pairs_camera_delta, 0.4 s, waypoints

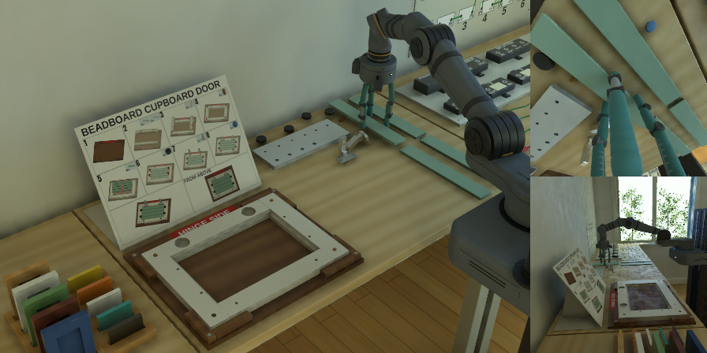R 316 -166 2127, 1 81 58, 80 -35 49, 65. Base. Camera 1906, 0 -82 -58

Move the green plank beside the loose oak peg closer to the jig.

position x=-8 y=-20 z=-64 grip=-12 | base forward=+0 left=+0 turn_left=+0.0
